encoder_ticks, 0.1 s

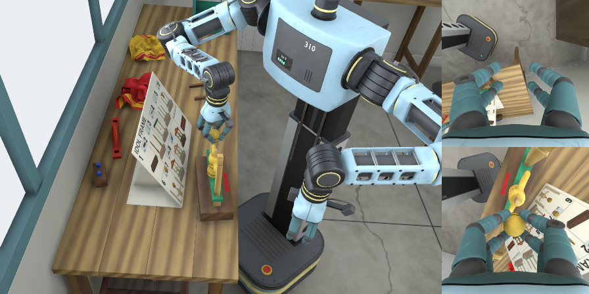R joints 57 36 -72 126 67 -104 93, 335 -81 247, 0 -1 -100, 99 -16 0, 12, tips 19 -15 130, 19 13 130, -19 12 130, -19 -13 130. L joints 115 79 -117 118 -86 85 71, 402 330 308, -1 -2 -100, 84 54 -2, 43, tips 19 30 131, 19 -30 131, -19 -30 131, -19 30 131. Torso joints 822. Base. Camera 922 588 1098, -48 -51 -71, -78 63 7
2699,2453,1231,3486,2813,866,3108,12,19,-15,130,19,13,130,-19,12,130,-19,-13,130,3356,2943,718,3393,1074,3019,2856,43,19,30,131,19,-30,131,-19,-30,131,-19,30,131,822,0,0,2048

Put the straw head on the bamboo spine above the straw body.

2725,2431,1197,3460,2814,891,3118,0,18,-6,127,22,-1,124,-16,4,127,-16,-5,127,3357,2943,719,3393,1075,3021,2856,44,19,30,131,19,-30,131,-19,-31,131,-19,30,131,820,0,0,2048
